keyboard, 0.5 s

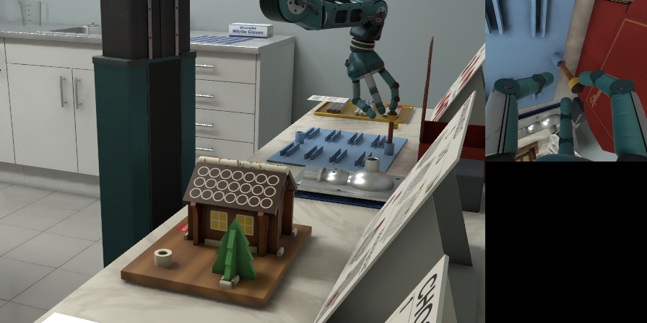R 353 317 1521, 36 87 -34, 64 -50 -59, 41, tips 0 -29 152, 25 15 153, -25 15 153. Base. Camera 1234, 1 29 96, 100 -2 0

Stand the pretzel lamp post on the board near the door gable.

> d16 f41 s16 l1
